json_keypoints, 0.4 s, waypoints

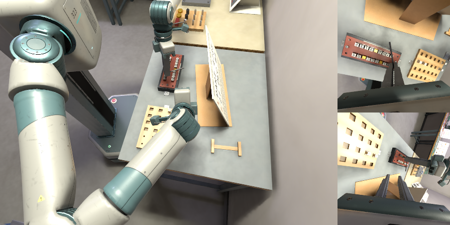R 462 -233 954, 9 76 -65, 0 65 76, 30. L 403 -69 902, 0 -22 -98, 26 -94 21, 4. Base. Camera 416 -599 1540, -2 45 -89, 100 -6 -5
{"right": {"points": [451.4, -323.4, 1031.6, 462.4, -249.1, 934.8, 462.3, -216.4, 972.8]}, "left": {"points": [402.8, -43.3, 1019.4, 406.2, -80.6, 904.7, 399.8, -57.8, 899.7]}, "base": [0.0, 0.0, 0.000]}

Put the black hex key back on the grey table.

{"right": {"points": [451.7, -225.8, 1029.9, 462.3, -151.2, 933.3, 462.4, -118.6, 971.4]}, "left": {"points": [408.5, 27.7, 1013.6, 410.2, -38.7, 913.2, 407.6, -21.3, 903.7]}, "base": [-0.2, -0.3, 0.000]}
